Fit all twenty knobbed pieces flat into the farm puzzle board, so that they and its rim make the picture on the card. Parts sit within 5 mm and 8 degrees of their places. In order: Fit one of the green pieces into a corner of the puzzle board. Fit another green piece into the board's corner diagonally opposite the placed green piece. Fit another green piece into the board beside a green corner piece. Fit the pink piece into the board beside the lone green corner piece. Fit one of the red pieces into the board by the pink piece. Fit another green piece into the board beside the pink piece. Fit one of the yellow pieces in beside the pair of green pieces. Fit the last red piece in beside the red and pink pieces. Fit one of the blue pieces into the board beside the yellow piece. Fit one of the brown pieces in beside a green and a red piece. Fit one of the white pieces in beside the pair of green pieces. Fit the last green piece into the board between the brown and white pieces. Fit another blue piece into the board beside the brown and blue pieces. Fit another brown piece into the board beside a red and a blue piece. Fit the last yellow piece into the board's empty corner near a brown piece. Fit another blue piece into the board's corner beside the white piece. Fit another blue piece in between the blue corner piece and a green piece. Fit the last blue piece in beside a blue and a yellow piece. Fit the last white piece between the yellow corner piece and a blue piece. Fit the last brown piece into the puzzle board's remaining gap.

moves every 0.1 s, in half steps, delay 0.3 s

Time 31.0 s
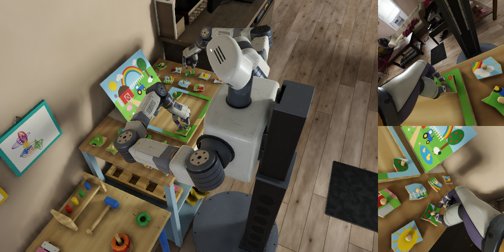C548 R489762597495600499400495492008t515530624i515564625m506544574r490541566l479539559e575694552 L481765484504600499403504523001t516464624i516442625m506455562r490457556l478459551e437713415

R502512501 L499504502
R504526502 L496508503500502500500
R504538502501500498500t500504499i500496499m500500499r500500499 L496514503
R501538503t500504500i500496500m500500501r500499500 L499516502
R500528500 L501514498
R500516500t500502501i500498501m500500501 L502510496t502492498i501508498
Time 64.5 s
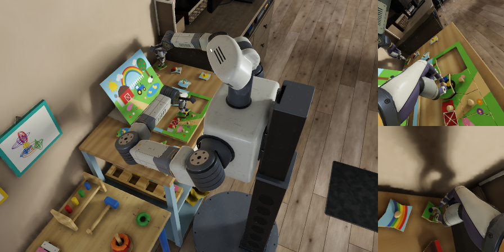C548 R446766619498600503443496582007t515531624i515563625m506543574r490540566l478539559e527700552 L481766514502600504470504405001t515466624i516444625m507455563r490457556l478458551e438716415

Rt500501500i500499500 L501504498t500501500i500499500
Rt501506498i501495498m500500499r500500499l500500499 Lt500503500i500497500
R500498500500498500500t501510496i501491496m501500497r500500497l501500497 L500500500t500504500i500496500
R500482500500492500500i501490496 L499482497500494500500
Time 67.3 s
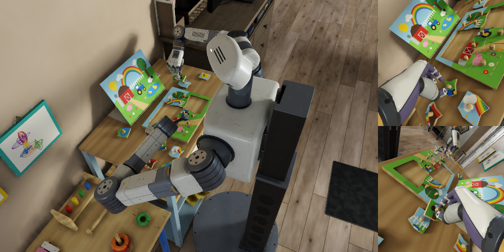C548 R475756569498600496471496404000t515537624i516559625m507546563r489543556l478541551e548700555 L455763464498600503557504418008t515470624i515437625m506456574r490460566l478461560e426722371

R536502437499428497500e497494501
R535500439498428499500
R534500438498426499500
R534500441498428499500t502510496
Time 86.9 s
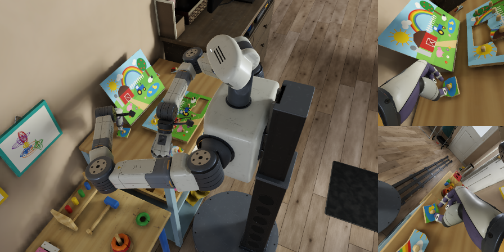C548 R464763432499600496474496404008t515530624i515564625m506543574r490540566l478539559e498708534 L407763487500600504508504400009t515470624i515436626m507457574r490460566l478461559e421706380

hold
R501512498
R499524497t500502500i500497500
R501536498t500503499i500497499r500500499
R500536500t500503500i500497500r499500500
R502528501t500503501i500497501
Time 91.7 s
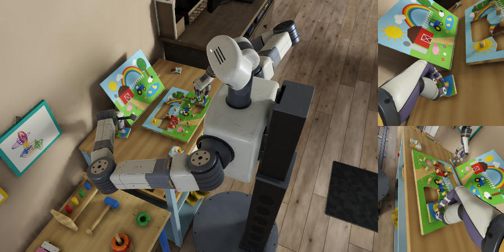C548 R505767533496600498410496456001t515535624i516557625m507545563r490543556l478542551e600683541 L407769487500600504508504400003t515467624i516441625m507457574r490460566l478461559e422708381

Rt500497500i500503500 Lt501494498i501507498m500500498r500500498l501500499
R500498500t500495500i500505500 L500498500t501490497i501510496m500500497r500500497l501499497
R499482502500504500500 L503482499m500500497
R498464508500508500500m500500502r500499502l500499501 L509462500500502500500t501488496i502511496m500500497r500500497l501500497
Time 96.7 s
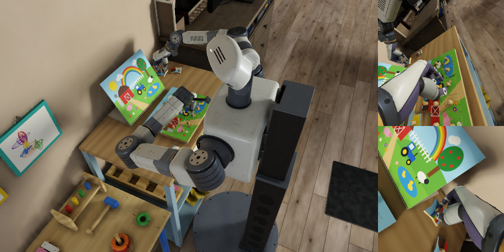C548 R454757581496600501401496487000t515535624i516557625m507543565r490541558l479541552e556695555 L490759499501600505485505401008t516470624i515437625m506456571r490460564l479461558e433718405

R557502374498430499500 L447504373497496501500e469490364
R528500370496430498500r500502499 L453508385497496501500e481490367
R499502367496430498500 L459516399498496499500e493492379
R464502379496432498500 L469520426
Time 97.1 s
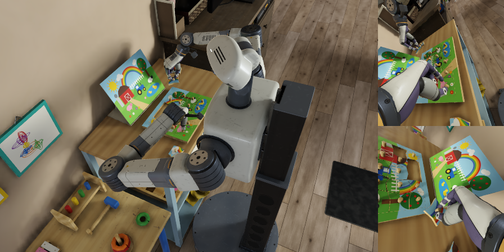C548 R468756564496600499414496450001t515535624i516557625m507544563r490541557l478542551e566693555 L481759477501600505488505401008t516470624i515437625m506456573r490460566l478460559e426718386

R441504395499434497500 L477520450
R432514419499440497500 L490514475
R438528440498448499500
R457540464498464499500
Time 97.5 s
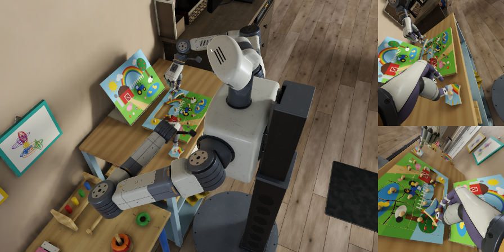C548 R468757536497600497449496414001t515535624i516557625m507545563r490543556l478542551e556697555 L473761456500600505490505401008t516470624i515437625m506457574r490460566l478460559e424717360

R477542483500478500500
R492528494500490500500
hold
hold
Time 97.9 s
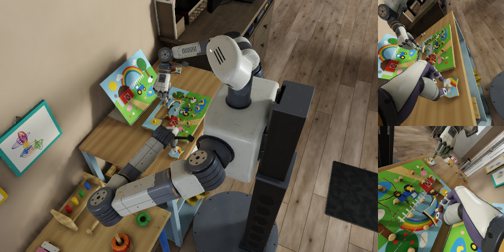C548 R458761526499600496477495403001t515535624i516557625m507545563r490543556l478542551e541702554 L472763454501600504490504401008t516470624i515437625m506457574r490460566l478460559e424717358

R500500500
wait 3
R499504502 L500512500
R497508501 L500526500
R497514501 L500536500t500496499i501505499r500500499
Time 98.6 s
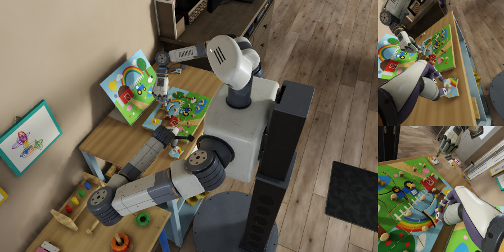C548 R457765525499600496481496402001t515535624i516557625m507545563r490543556l478542551e538703553 L472763454500600504490504401008t516470624i515437625m506457574r490460566l478460559e424717358

R500516500 L500536500t499496500i500504500r499500500
R502514501 L500528500i500504500
R501510503t501507498i501493498 L500518500t500498501i500503501r500500501
R501506503t500502499i500498499 Lt500497500i500504500
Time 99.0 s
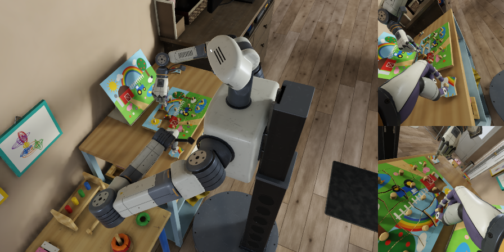C548 R457767526500600495481495402001t515535624i516557625m507545563r490543556l478542551e538704553 L472768454501600504490504401004t515467624i516440625m506457574r490460565l478460559e426720357

Rt500499500i500501500 Lt500499500i500501500
R500502500t500497500i500503500 Lt501496498i501505498r500500499
R500498500502502501500t500497500i500503500 L500498500t501492497i502509496m500500497r500500497l501500498
R501482503500506500500 L499482502t501489496i502511496
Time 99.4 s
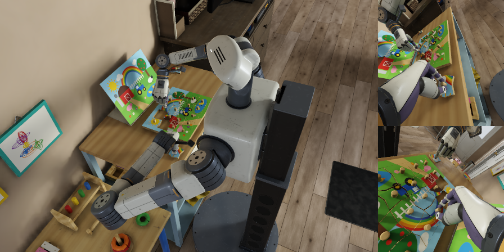C548 R457768526499600496481495402002t515534624i516558625m507545563r490543556l478542551e537705553 L472771454501600504490504401002t515466625i516441626m506457574r490460566l478460559e426721357

R503464508500512500500t500499500i499503500m500500502r500499502l500499501 L497464507500498500500t501489497m500500497r500500497l501500497
R503450526500522500500m500497504r500497503l500500503e529470509 L493448525m500500497r500500497
R506450547500530500500t500499500m500499507r500499505l500499503 L485444546m500500497r500500497l500500498
R512466578500538500500i500501500m500500504r500499503l501498506 L474452574m500500497r500500497l500500498
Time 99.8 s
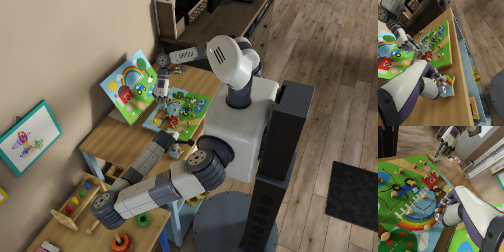C548 R457766526499600496478496402007t515531624i516561625m507544563r490543556l478542551e538705553 L472769455501600504490504401001t515465624i516443625m506456571r490460564l479460558e426721357

R516488603500544500500m499500503r500501505 L465464596e487468584
R518500621500546500500m499500502r500499505l500500503 L459478615m500500497r500499497l500499498e494474597
R520502627500546500500t500500501r500499505l500500502 L458490622e502482598
R519500628500546500500m500500502 L458500622m500500497r500499498l500499498e510490596
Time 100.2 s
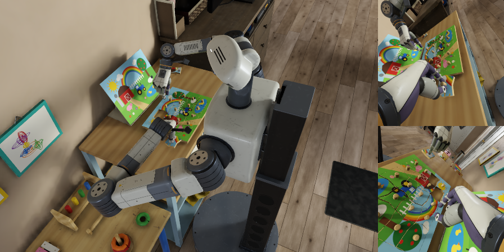C548 R459758540498600496455496411008t515530624i515563625m507543569r490541561l479539557e547699555 L468759467501600504491504400001t515465624i516443625m506456568r490460560l479460555e423714370

R519500628502546501500m500500502 L456500621
R518500630502546501500m500500502l501500501 L457500619502498501500m500499497r500499498l500499498
R521500629502546501500m500500502 L460502612
R519500628500546500500 L467512593
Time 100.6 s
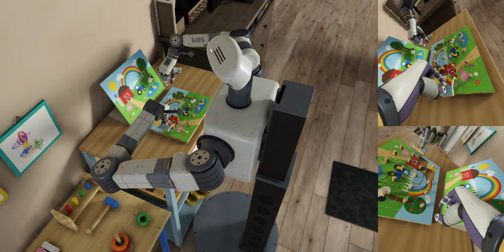C548 R462759561497600496433495426008t515530625i516564625m506543571r490540566l478539559e551698555 L461757488501600503491503400001t515465624i516443625m506456565r490459558l478459553e423712384

R519502624500544500500m500501502e478498499 L471524575r499498499
R516508616501542498500 L480538548
R513514599503538499500 L488542525
R509518575503530499500 L497530507
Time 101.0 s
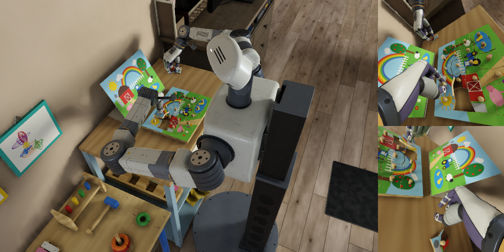C548 R466759586496600497413495450008t515530625i516564625m506542573r490540566l479539560e552699555 L453758508501600503492504400001t515465624i516443625m506455563r490459556l478458551e428710401

R506518549502520501500 L499512502
R501512525
R501506512
hold
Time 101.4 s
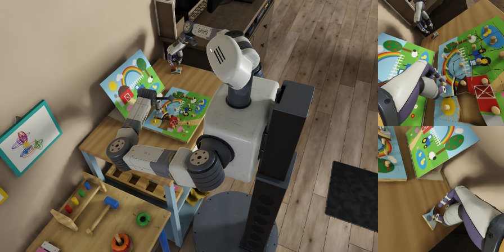C548 R469761604496600498404496472008t515530625i516564625m506543574r490540566l479539560e545700555 L451764513501600504492504400001t515465624i516443625m506455563r490457556l478458551e432713407

R500500500
hold
hold
hold
R505486489
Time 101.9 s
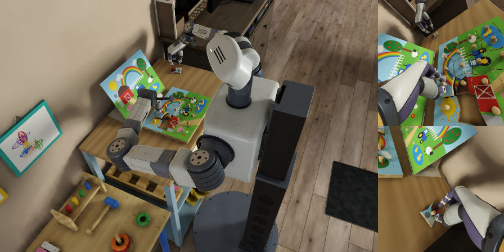C548 R469762607496600499404495474008t515530625i516564625m506543574r490540566l479539560e542701554 L451765513500600504492504400001t515465624i516443625m506455563r490457556l478458551e432713406

R511474476
R523476451
R533490429
R545500404
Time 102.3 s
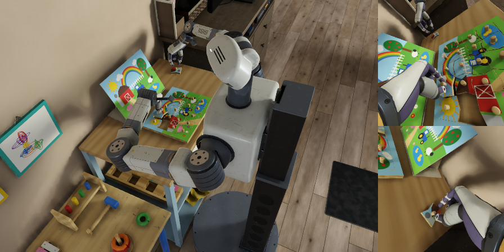C548 R469761605496600499404496474008t515530625i516564625m506543574r490540566l479539560e543700554 L451765513500600504492504400001t515465624i516443625m506455563r490457556l478458551e432713406

R551500392
R556496382 Lt502490497
R555492380
R555488380498500499500
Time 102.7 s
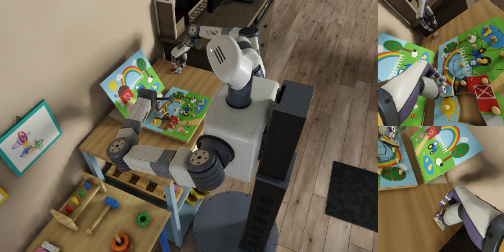C548 R477759588496600499403496474008t515530625i516564625m506543574r490540566l479539560e568694554 L451765513500600504492504400001t515465624i516443625m506455563r490457556l478458551e432713406

R553486383
R549486392
R543488405e560472471
R533490429
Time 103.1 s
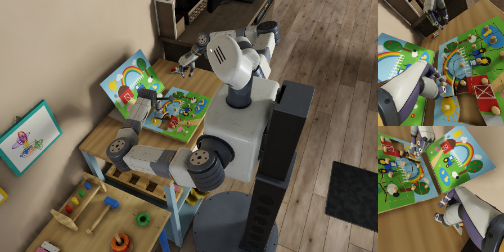C548 R487757568496600499403496474008t515530625i516564625m506543574r490540566l479539560e582688550 L451765513500600504492504400001t515465624i516443625m506455563r490457556l478458551e432713406

R520492452
R511498476
hold
hold
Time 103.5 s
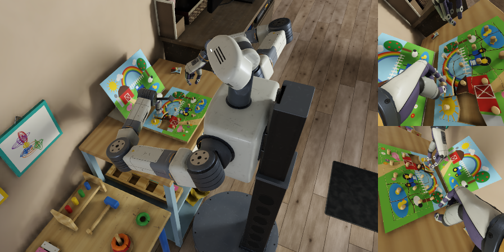C548 R494755552496600499403496474008t515530625i516564625m506543574r490540566l479539560e594682544 L451765513500600504492504400001t515465624i516443625m506455563r490457556l478458551e432713406

R500500500500500500500
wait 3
R495502511 L500504500500490500500
R488504525 L500508500500484500500
R476506551 L500514500500486500500
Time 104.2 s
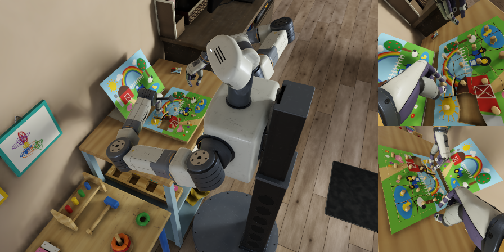C548 R495755550496600499403496474008t515530625i516564625m506543574r490540566l479539560e595681543 L451765513500600504492504400001t515465624i516443625m506455563r490457556l478458551e432713406

R466510572 L500516500
R456512594 L500516500
R449514608 L499512502t502492498i501507498
R446514618 Lt500497499i500502499
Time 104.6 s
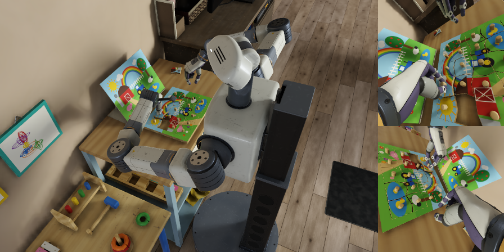C548 R493755556496600499403496474008t515530625i516564625m506543574r490540566l479539560e593682545 L451766513500600504500504400001t515465624i516443625m506455563r490457556l478458551e432714406

R446514618 L500504500t500501500i500499500
R446508618 Lt500503500i500497500
R445504616 L499498497t500504500i500497500
R450506607 L499482497
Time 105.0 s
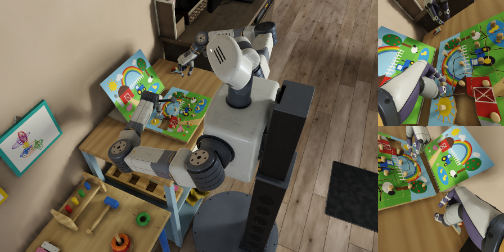C548 R482759580496600498403496474008t515530625i516564625m506543574r490540566l479539560e575691552 L451768513500600504500504400002t515466624i516441625m506455563r490457556l478458551e433716406

R457512595 L497464492500498500500i499498500m500501503r500502502l500501502e487476494
R469516570 L494452475i499498500m500500504r500501504l501502503
R480518548 L489450453500498500500m500501508r501503505l501502506
R491512524 L482466421500498500500r500501506l500500504
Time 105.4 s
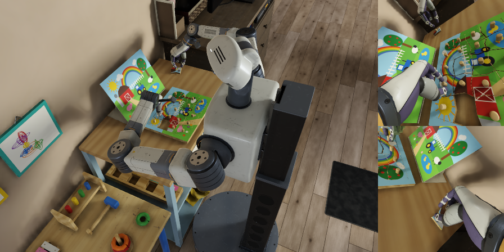C548 R472760600496600498404495474008t515530625i516564625m506543574r490540566l479539560e553698555 L451765512500600504500504400007t515469624i516438625m507455563r490458556l478458551e432714406

L476482396500496500500m500499504l500500503
L473494379498496499500m500500502r500500504l500500502e465496382
L474490373m500500502e470488375
L471476369498498499500m500501503r500500502l500500501e477480370
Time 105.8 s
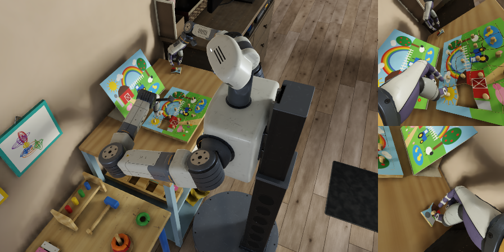C548 R469763607496600498403496474008t515530625i516564625m506543574r490540566l479539560e542701554 L448759502499600504502504400008t515469624i515437625m507456570r490460562l478460557e427711398

L472462367498496499500l500500501e486474365
L470454366r500500501e495462365
L471452369498496499500
L471452369l501501501
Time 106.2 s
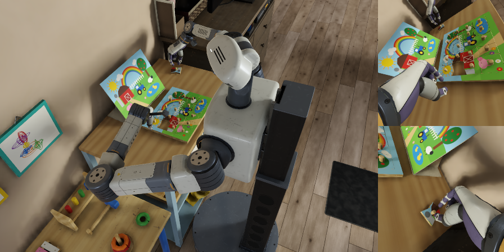C548 R469763607496600499403496474008t515530625i516564625m506543574r490540566l479539560e543701554 L442754474499600504504504400008t515470624i515437625m507457573r490460565l478460558e421708368

L472454372498498499500
L472456381498498499500
L476462396
L482470421499498497500
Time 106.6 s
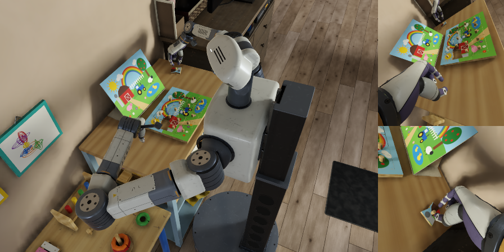C548 R469763607496600499403496474008t515530625i516564625m506543574r490540566l479539560e543701554 L438746452499600504506504400008t515470624i515437625m507457574r490460566l479461559e422702348

L487480447
L492490474
hold
hold
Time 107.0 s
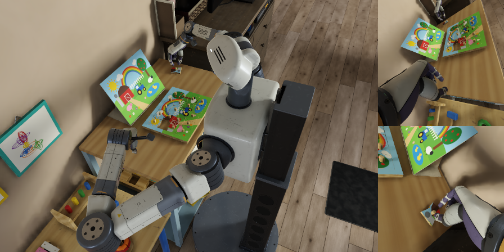C548 R469762607496600499403496474008t515530625i516564625m506543574r490540566l479539560e543701554 L434739433500600504508504400008t515470624i515437625m507457574r490460566l479461560e430696326

hold
hold
hold
hold
R500512500
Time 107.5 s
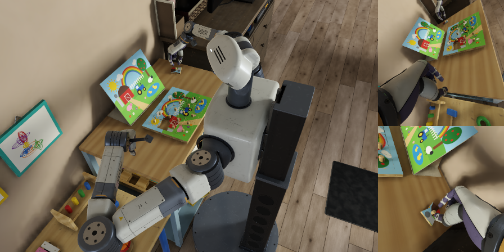C548 R469762607496600499403496474008t515530625i516564625m506543574r490540566l479539560e543701554 L433739431500600504508504400008t515470624i515437625m507457574r490460566l479461560e432695323

R498524499t500502500
R498536499t500506498i500496499m500500499r500500499l500500499
R499536502t500506500i500496500m500500501r500500499l500499500
R500528500r500501500
R500518500i500497501m500500501r500500501l500500501
Rt500501499i500499499
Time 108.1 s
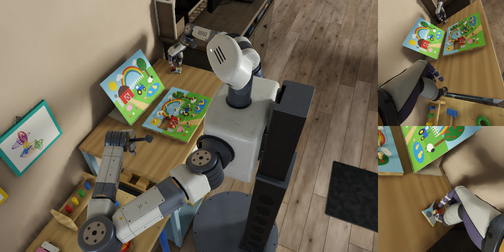C548 R469766607496600499403496474006t515532624i516563625m506543574r490540566l479539559e541703554 L433739431500600504508504400008t515470624i515437625m507457574r490460566l479461560e432695323

Rt501505498i501495498m500500498r500500499l500501499
Rt501510496i501491496m500500497r500500497l501500497
R500498500500502500500t501511496i501490497m500500497l501500497
R499482497500508500500t501510497m500500497r500500497
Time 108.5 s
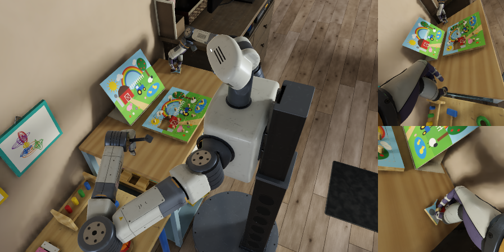C548 R469770607496600499403496474001t515535625i516560626m506543575r490540566l479539560e539705553 L433738431500600504508504400008t515470624i515437625m507457574r490460566l479461560e432695323

R499464493500514500500m500500497r500500497l501500497e549470510
R498452477500526500500m500500497r500500497
R498450457500536500500m500500497r500500497
R495456436500542500500m500500497r500500497l500500498
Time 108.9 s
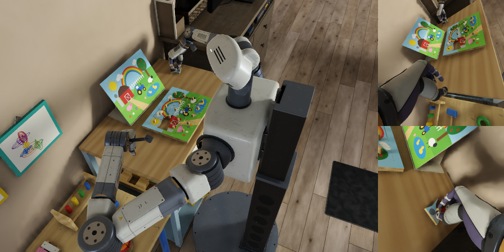C548 R469769607496600499403496477000t515537624i516559625m506544571r490540563l479539557e543703554 L433739431500600504508504400008t515470624i515437625m507457574r490460566l479461560e432695323

R493466417500544500500
R488472404499546502500m500500497r500501497l500500498
R489482397499546502500
R489490397499544502500
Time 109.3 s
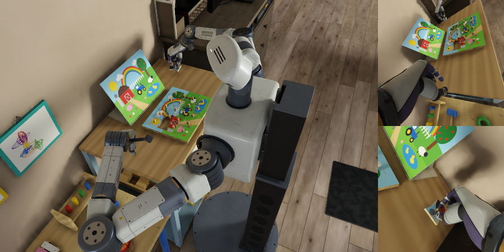C548 R468760598497600501400497501000t515537624i516559625m507544567r491540559l479539554e561694555 L433738431500600504508504400008t515470624i515437625m507457574r490460566l479461560e432695323

R488498395497544501500m500501497r499501499l500501499
R487500392498546499500
R486500385500548500500
R485498378500552500500r500501499l500501499
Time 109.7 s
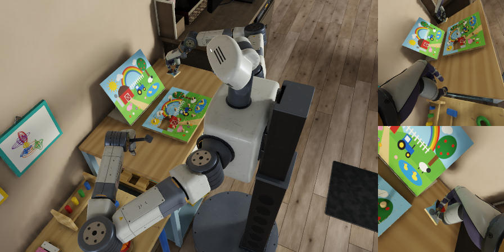C548 R466757578496600502405496530000t515537624i516559625m507544565r491541557l479539552e570691554 L433739431500600504508504400008t515470624i515437625m507457574r490460566l479461560e432695323

R484498366500558500500
R483500359500564500500
R482500356502564501500e370542503
R481500354500564500500e344544493
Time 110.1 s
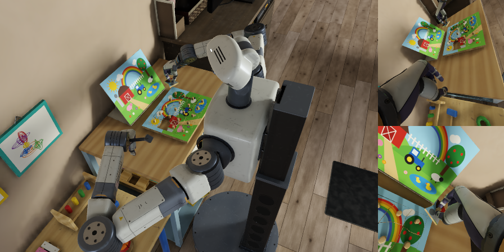C548 R464757559497600502416496555000t515537624i516559625m507545563r490541557l479541551e568692554 L433739431500600504508504400008t515470624i515437625m507457574r490460566l479461560e432695323

R482500355500564500500
R484502360499562497500e321554453
R485502369499558497500e325518444
R486506385499554497500e332458438
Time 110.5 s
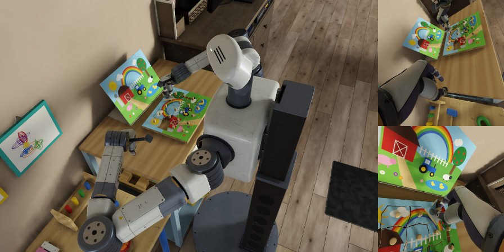C548 R461756532497600503446496584000t515537624i516559625m507545563r490542556l478541551e546699555 L433738431500600504508504400008t515470624i515437625m507457574r490460566l479461560e432695323

R489516402500550496500e350436434
R491528421502544496500e380450432
R494540446500534496500e419474446
R496540471499520497500e453486464
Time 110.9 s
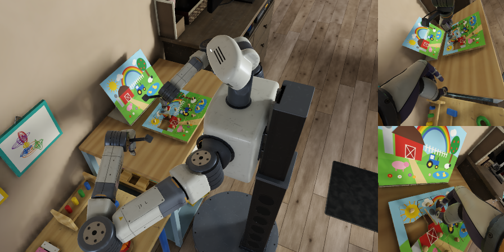C548 R458757504497600503486496599000t515537624i516559625m507545563r490542556l478541551e507699542 L433739431500600504508504400008t515470624i515437625m507457574r490460566l479461560e432695323

R500526491498510499500
hold
hold
hold
